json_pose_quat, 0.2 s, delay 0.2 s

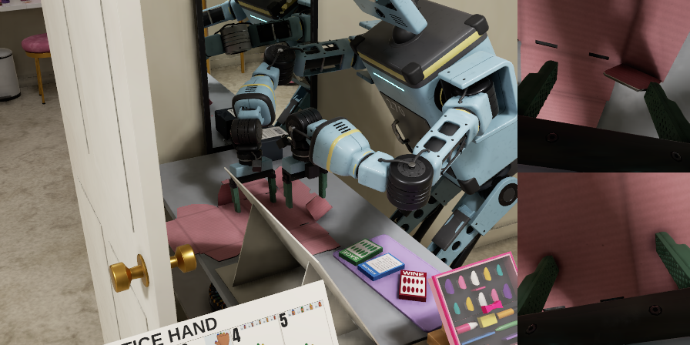R 578 13 16, -2 17 -99, 99 15 0, 100. L 481 149 82, -2 0 -100, -99 -15 2, 90. Base. Camera 1030 1490 875, -27 -85 -44, -95 32 -3
{"right": {"position": [0.578, 0.013, 0.016], "rotation": [0.065, -0.649, -0.756, -0.057], "gripper": 0.100}, "left": {"position": [0.481, 0.149, 0.082], "rotation": [0.007, 0.758, -0.652, -0.006], "gripper": 0.090}, "base": [0.000, 0.000, 0.000]}

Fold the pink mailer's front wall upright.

{"right": {"position": [0.577, 0.013, 0.000], "rotation": [0.065, -0.646, -0.759, -0.057]}, "left": {"position": [0.490, 0.149, 0.081], "rotation": [0.003, 0.759, -0.651, 0.006], "gripper": 0.100}}
